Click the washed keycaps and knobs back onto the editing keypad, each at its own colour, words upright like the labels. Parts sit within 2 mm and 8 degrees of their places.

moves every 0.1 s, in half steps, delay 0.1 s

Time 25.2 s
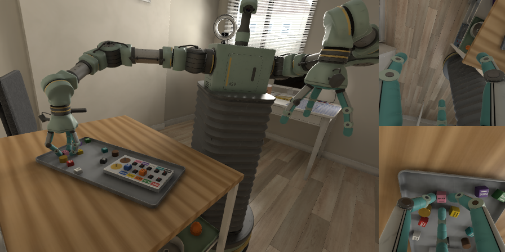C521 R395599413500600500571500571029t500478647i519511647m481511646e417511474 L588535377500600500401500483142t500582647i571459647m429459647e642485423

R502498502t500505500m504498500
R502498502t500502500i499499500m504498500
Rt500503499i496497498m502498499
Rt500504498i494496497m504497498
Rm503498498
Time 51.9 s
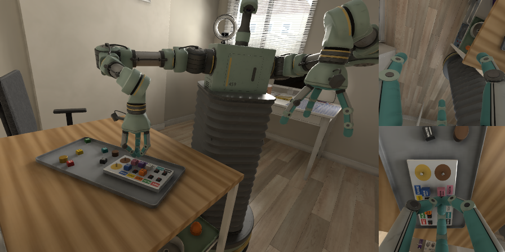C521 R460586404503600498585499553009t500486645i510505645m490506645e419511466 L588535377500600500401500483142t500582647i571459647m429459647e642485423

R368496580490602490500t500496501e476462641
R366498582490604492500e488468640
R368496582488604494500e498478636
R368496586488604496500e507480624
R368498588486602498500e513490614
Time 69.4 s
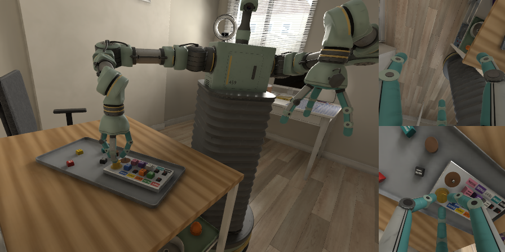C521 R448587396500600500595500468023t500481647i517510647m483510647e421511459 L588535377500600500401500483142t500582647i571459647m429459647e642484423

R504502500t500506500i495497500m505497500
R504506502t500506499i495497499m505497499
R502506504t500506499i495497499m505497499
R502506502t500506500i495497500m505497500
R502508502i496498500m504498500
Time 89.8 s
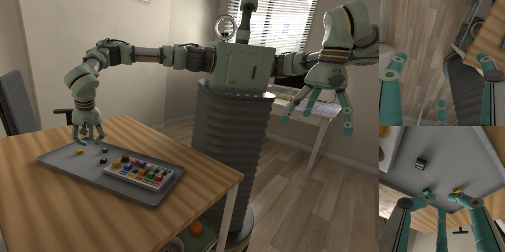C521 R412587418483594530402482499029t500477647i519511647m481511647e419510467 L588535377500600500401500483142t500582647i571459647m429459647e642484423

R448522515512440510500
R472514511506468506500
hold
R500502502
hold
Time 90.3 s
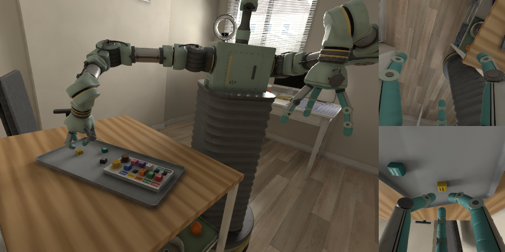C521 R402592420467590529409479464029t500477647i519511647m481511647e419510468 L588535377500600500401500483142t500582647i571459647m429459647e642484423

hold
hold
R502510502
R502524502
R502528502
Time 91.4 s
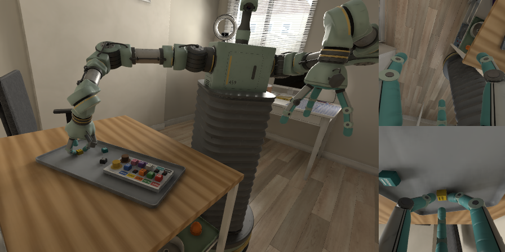C521 R403597420467590529409478464029t500478647i519511647m481511647e419512466 L588535377500600500401500483142t500582647i571459647m429459647e642484423

R502498502t500505500i495497500m505497500
Rt500502499i497498499m503498499
Rt500505498i494496497m505497497
Rt500504498
Rt500505498i494495497m504498498
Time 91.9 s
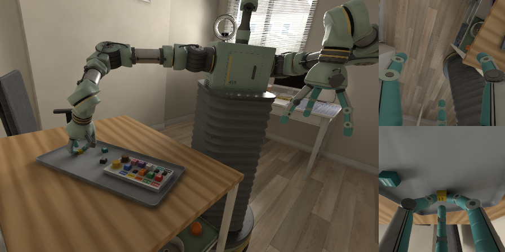C521 R403598420467590529409478464017t500482646i514510647m487507645e419512466 L588535377500600500401500483142t500582647i571459647m429459647e642484423

Ri496495497
hold
hold
R524472491500496500500
R549446479500490500500
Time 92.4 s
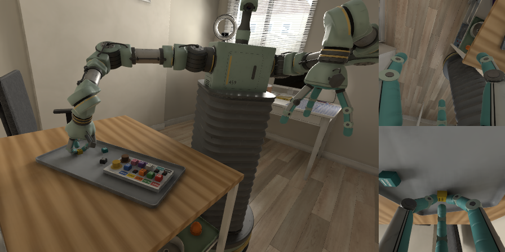C521 R403597420467590529409478464014t500483646i514510646m490506644e419511466 L588535377500600500401500483142t500582647i571459647m429459647e642484423

R589428462498484500500i497494498
R617430451500482502500
R636452440500478502500
R642476436500478500500
R644494436500478500500
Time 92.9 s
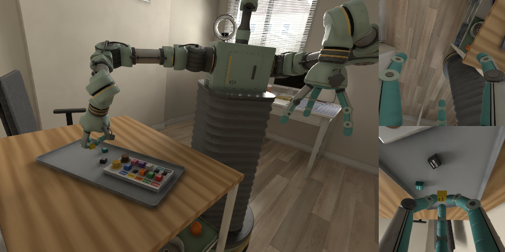C521 R425585409463590524415478453015t500483646i514509646m490506644e422513456 L588535377500600500401500483142t500582647i571459647m429459647e642484423

R644498436500478500500
R642498438500478500500
R636496440500478500500e569504392
R615502451500482500500e566500408
R585506464500486500500e554490429
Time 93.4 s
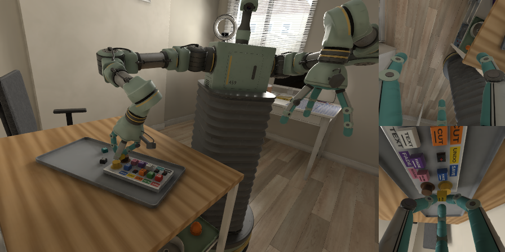C521 R456585394460590517424478439015t500483646i514509646m490506644e436516434 L588535377500600500401500483142t500582647i571459647m429459647e642484423

R548510483i497493498
R520508493
hold
hold
hold
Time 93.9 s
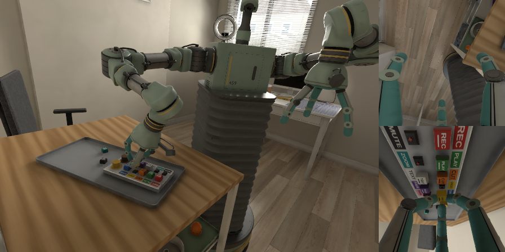C521 R464587390459590516427478435015t500483646i515509647m490506644e440516429 L588535377500600500401500483142t500582647i571459647m429459647e642484423

R502498502
hold
hold
hold
R500506504500506500500
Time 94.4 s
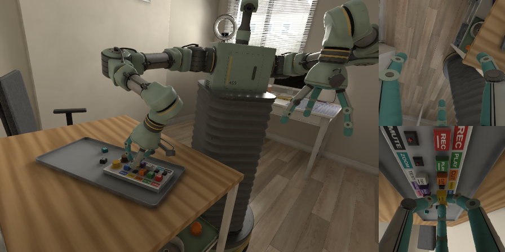C521 R464587390459590516427478435015t500483646i515509647m490506644e440516429 L588535377500600500401500483142t500582647i571459647m429459647e642485423

R500516504500512500500i496495498m499500501
R500520502
R500516502t500504499
R502510502
R502506502t500503499i497496498
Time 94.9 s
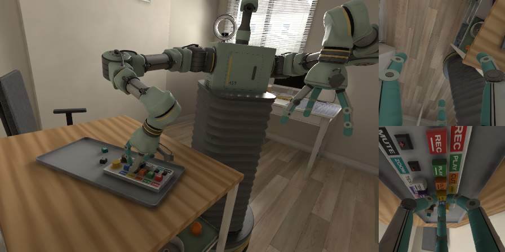C521 R464591391460590518424478439016t500483647i515509647m489506645e440518428 L588535377500600500401500483142t500582647i571459647m429459647e642485423

R502504502t500501499i499499499
Rt500499500i501500500m499500500
Rt500498500i502501500m498501500
Rt500496500i503501500m497502500
Ri503501500m497502500
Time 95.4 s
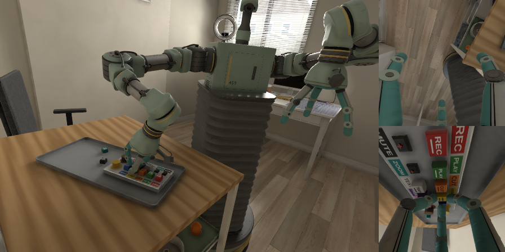C521 R464592390460590518424478439020t500480647i517510647m488507645e440519428 L588535377500600500401500483142t500582647i571459647m429459647e642485423

Ri503501500m497502500
Rm496503501
Ri501500500m496503502
hold
Rm498501501
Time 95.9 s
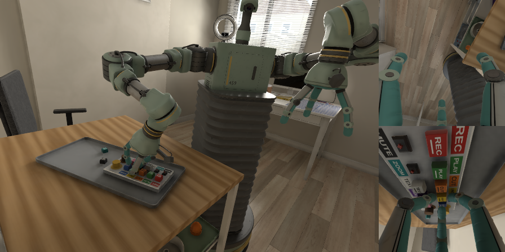C521 R464592390460590518424478439028t500478647i520511647m482511646e440519428 L588535377500600500401500483142t500582647i571459647m429459647e642485423

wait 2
R500480502498500496500
R500468502494500488500t500504500i495498499m503498500
R500464502487502476500t500505500i495497499m504498500
R500476504483500464500t500505500i495497500m504498500
R502488504481500456500t500505500i496498500m504498500
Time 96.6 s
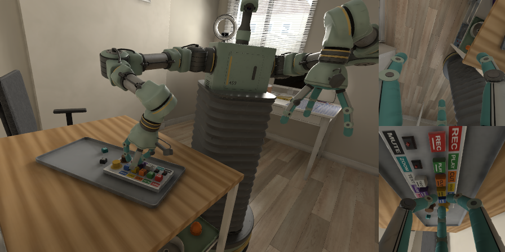C521 R464588390471595512421484441019t500483647i515509646m485509647e435517434 L588535377500600500401500483142t500582647i571459647m429459647e642485423

R504498502481500454500t500505500i496498500m504497500
R504502500483500460500t500505500i495497500m504497500
R504506500485500468500t500505500m504497500
R502506502489500480500t500505500i496497500m505498500
R502508502t500505500i495497500m505498500
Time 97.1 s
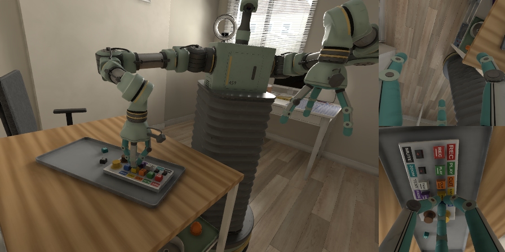C521 R466589390499600500419499442005t500491647i509505647m491505647e427517447 L588535377500600500401500483142t500582647i571459647m429459647e642485423

R502510502t500505500i495497500m505497500
R502514502t500501499i498499499m501499499
R502520504t500505498i494497497m506496497
R500530504t500510495i489494493m511493493
R500530504t500514493i484490490m517490490
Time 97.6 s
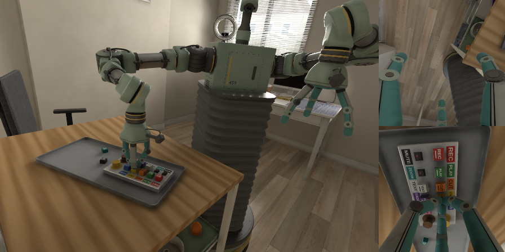C521 R466591390500600499419499442000t500494646i506504647m494504646e427518448 L589535378500600500401500483142t500582647i571459647m429459647e642485423

Ri483489489m517489489
Rt500513493
hold
hold
R498502504t500518490i478487484m522487484
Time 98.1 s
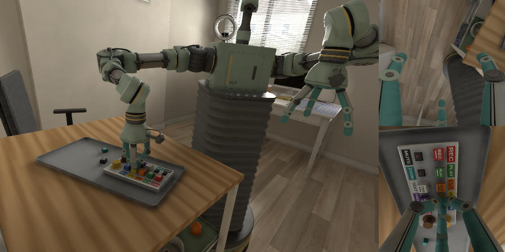C521 R466591390500600499419500442000t500494646i506504646m494504646e427518447 L589535378500600500401500483142t500582647i571459647m429459647e641485422

R496480504502502500500t500523485i472483476m528483476
R482468512502516500500t500514490i480488484m520488484
R467462523500536500500t500497497i499499495m501499495
R443472542500562502500t500484500i512506500m488506500
R425486552500584502500t500484501i514508501m486508501
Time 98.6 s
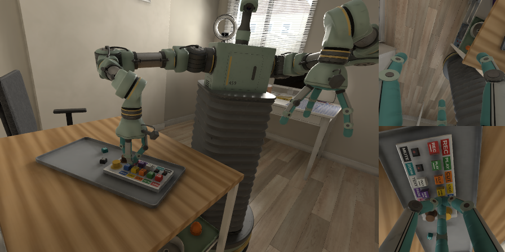C521 R460586393500600500409500458003t500489645i508504644m492504644e424515453 L588535377500600500401500483142t500582647i571459647m429459647e642485423

R412494558500598500500t500488502
R405500557500602500500
R405516555500602500500
R411530552500600500500
R427534544500584500500
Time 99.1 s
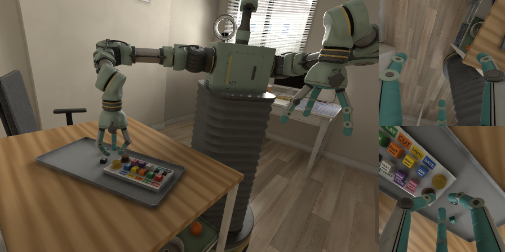C521 R440589405500600500406500533029t500478647i520511646m480511646e418509469 L588535377500600500401500483142t500582647i571459647m429459647e642485423

R445526533500562502500
R470516519500536502500
R488510510
hold
hold
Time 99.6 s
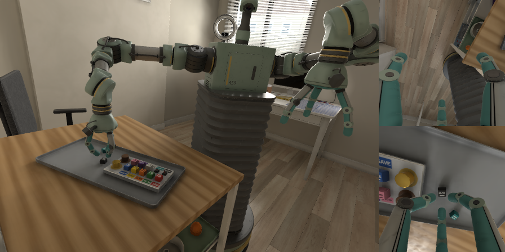C521 R432593409500600500419499559030t500478647i520511646m480511646e418507473 L588535377500600500401500483142t500582647i571459647m429459647e642485423

hold
R502512502
R500524502
R500528504
R500522502
R502512502
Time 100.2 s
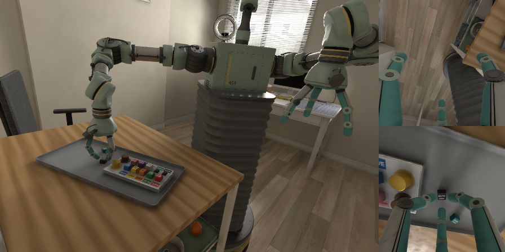C521 R432597409500600500419499559030t500478647i520511646m480511646e418508471 L588535377500600500401500483142t500582647i571459647m429459647e642485423

hold
hold
Rt500504500i497498500m503498500
Rt500505500i496498500m504498500
Rt500505500
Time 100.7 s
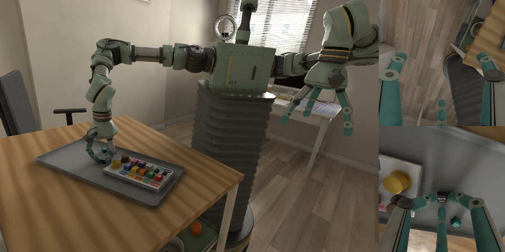C521 R432599409499600500419499559025t500481647i518510646m482510646e418509471 L588535377500600500401500483142t500582647i571459647m429459647e642485423

Rt500504500i496498500m504498500
Rt500501499i498499499m501499499
Rt500504498i495496497m504498498
hold
Rm503498499
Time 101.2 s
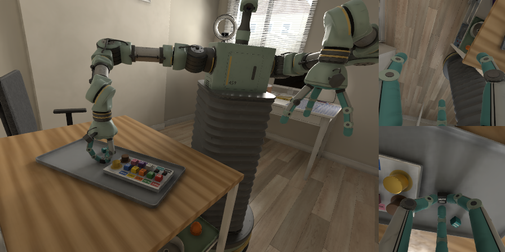C521 R432599409499600500419499559018t500483646i515510646m487508645e418509471 L588535377500600500401500483142t500582647i571459647m429459647e642485423

Rt500504498
hold
Ri497495499
hold
R506494502
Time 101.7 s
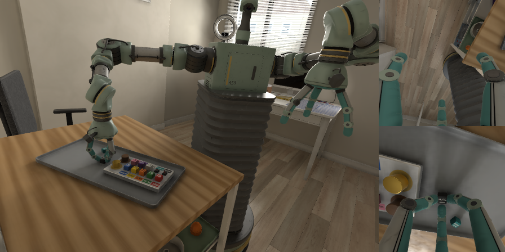C521 R432599409499600500419499559016t500483646i515510646m488506644e418509471 L588535377500600500401500483142t500582647i571459647m429459647e642485423

R522472497498502500500
R548448489498504500500
R581430480500508500500
R611430471500512500500
R629450467500514500500
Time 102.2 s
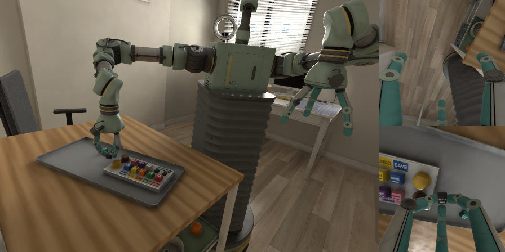C521 R445589406500600500422500562016t500483646i515510647m489506644e419509468 L588535377500600500401500483142t500582647i571459647m429459647e642485423

R635474464500514500500t500503499i496494497e528534413
R637492464500514500500e537536401
R637496464500514498500e547536395
R635498464500514498500e555540394
R629498467500514500500e561542398
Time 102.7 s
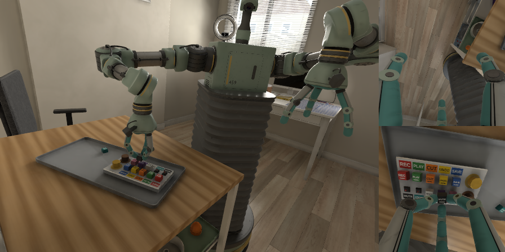C521 R475586397500600500429500571016t500483646i515509646m489506644e427517448 L588536377500600500401500483142t500582647i571459647m429459647e642485423

R607504473500512500500
R582512482500508500500
R546514491
R520510497
hold
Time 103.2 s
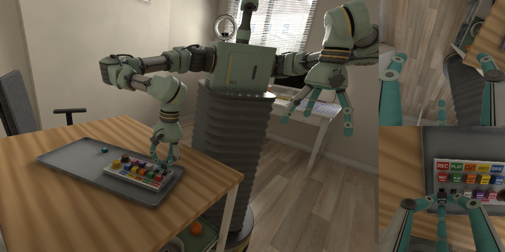C521 R491588392500600500433500575016t500483646i515509646m489506644e436523435 L588536377500600500401500483142t500582647i571459647m429459647e642484423

R500500502500502500500
hold
hold
hold
R500506502500502500500i498495498
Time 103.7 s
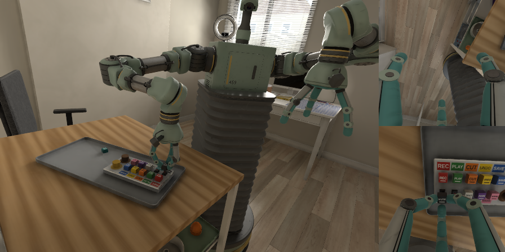C521 R491589392500600500434500575016t500483646i515509646m489506644e436523435 L588535377500600500401500483142t500582647i571459647m429459647e642484423

R500516504498504500500
R500518504
R500514504m499501500
R500510502t500503499i497496498
R502508502t500502499i498497498
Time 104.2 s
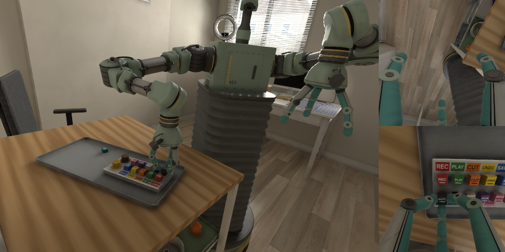C521 R491592392500600499435500576017t500483646i516509646m488507644e436525436 L588535377500600500401500483142t500582647i571459647m429459647e642484423

R502504502t500501500i499499500m501500500
R502502502t500499500i501500500m500499500
Rt500498500i502501500m499500500
Rt500497500i503502500m497502500
Rt500496500i504502500m496502500
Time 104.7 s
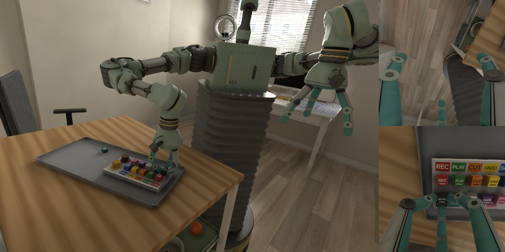C521 R491594392500600499435500576021t500480647i518510646m487507644e436525436 L588535377500600500401500483142t500582647i571459647m429459647e642484423

Ri502501500m497502500
Rm496502501
Rt500499500m496502502
Rm496502502
hold
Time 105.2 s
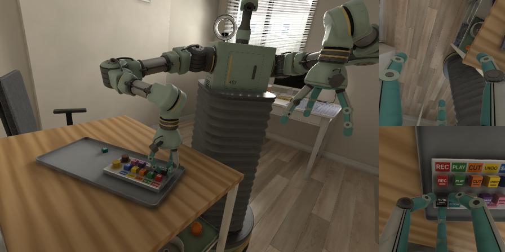C521 R491594392500600499435500576029t500477647i520511646m481511646e436525436 L588535377500600500401500483142t500582647i571459647m429459647e642484423

hold
R500480502m499501500
R500464502t500504500i497498500m503499500
R500460500t500505500m504498500
R500472498t500505500i497498500
R500486494t500505500i496498500m504498500
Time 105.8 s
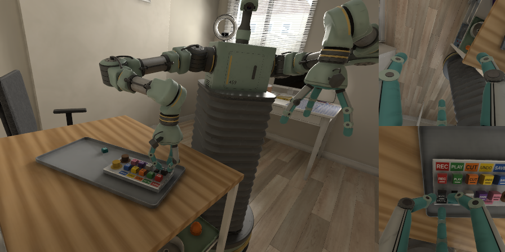C521 R491589392500600499435500576024t500481647i517510646m483510646e435523436 L588535377500600500401500483142t500582647i571459647m429459647e642484423

R498494492t500505500m504498500
R500502494t500505500i496498500m504498500
R500504498t500505500i496498500m504498500
R500506500t500505500i496498500m504498500
R500506502t500505500i496498500m504497500
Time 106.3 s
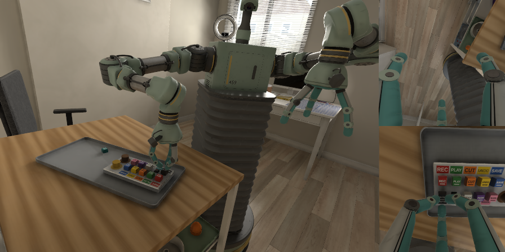C521 R490589391500600499435500576011t500489647i512507646m488507647e436523435 L588535377500600500401500483142t500582647i571459647m429459647e642484423

R502510502t500505500i496498500m504497500
R502516502t500505500i496498500m504497500
R502522502i496497500m505498500
R500528504i496497500m505497499
R500530504502500500500
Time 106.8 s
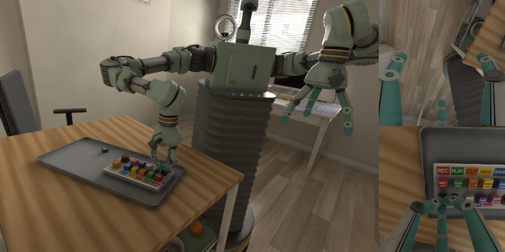C521 R490590390500600499436501576000t500495647i507505646m492505648e436524435 L589535377500600500401500483142t500582647i571459647m429459647e642484422

Rt500502499i498498499m505497497
Rt500507496i492494495m511493493
Rt500511494i487491491m517489489
Rt500513493i484489490m519488488
R496522504t500516490i480487485m524484482
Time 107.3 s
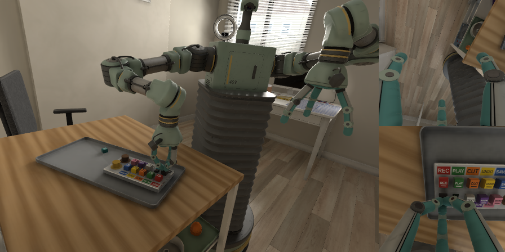C521 R491591390500600499436501577000t500497646i506506645m492506647e436524435 L589535377500600500401500483142t500582647i571459647m429459647e642485422

R496500504t500528477i467479466m537476462
R492478504502504500500t500533471i462476455m542474451
R478466511504518500500t500523481i471480470m532480467
R461460521506540496500t500500495i494493492m509493490
R433472544512570492500t500482501i513504501m489505499
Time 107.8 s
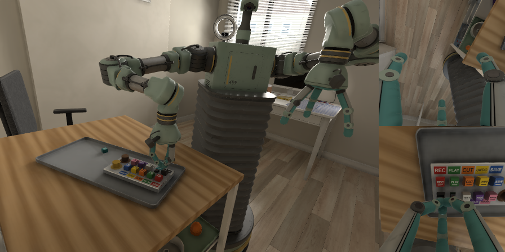C521 R487587392501600502444499583000t500495644i505504644m494504646e434522437 L588536377500600500401500483142t500582647i571459647m429459647e642484422

R407484556516594488500t500482502i515507502m487507501
R390492561516610484500i513507504
R382496563515616480500m493504502
R380496563511618478500
R378496565507618476500
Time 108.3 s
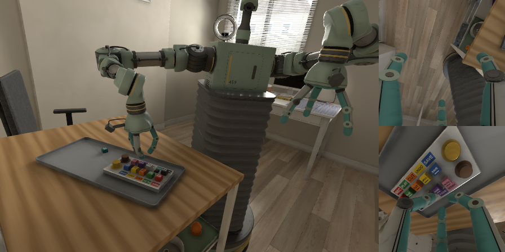C521 R464586405519598506521490597028t500477646i519511647m481511646e420512462 L588535377500600500401500483142t500582647i571459647m429459647e642484423

R378494565501618476500e472408633
R376498567495618476500e485414630
R378512567491616476500e495436622
R382526567489612478500
R401530557488594484500
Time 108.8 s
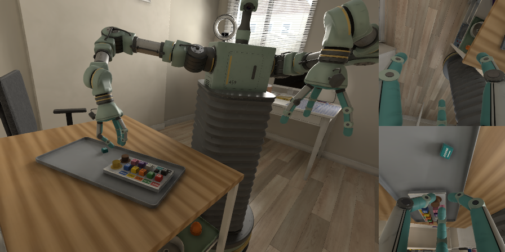C521 R437587419531593479587481545029t500477646i520511647m481511647e417495491 L588535377500600500401500483142t500582647i571459647m429459647e642484423

R427526544490570490500
R461516525494540494500
R484510510
hold
hold
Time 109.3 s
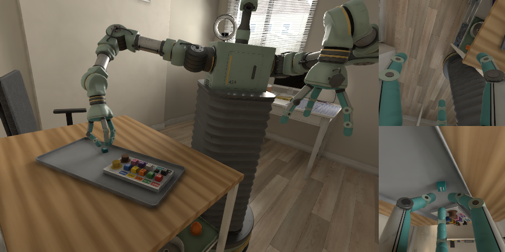C521 R427592424527590465596478516029t500477646i520511647m481511647e418493498 L588535377500600500401500483142t500582647i571459647m429459647e642485423

hold
hold
R502510502
R502524502
R502530502
R502522502
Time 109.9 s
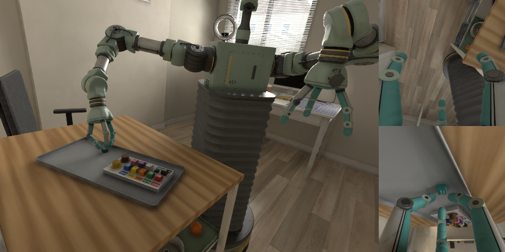C521 R427595424527590466596478516029t500477646i520511647m481511647e417495497 L588535377500600500401500483142t500582647i571459647m429459647e642484423

R500510502498500502500
R502502502
hold
Rt500504500i496498500m503498500
Ri495497500m504498500
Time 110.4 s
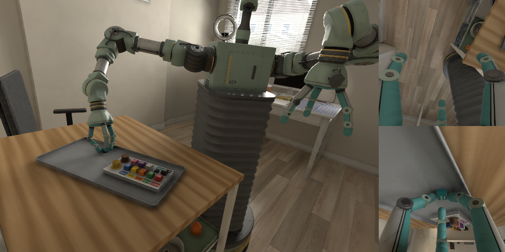C521 R427597424526590465596479516028t500478646i519511647m481511647e417496496 L588535377500600500401500483142t500582647i571459647m429459647e642484423

R502498502t500504500i495497500m504498500
Ri498499499m502499500
Rt500503499i495497497m504498498
Rt500504498i494496497m505497497
Rm505497498
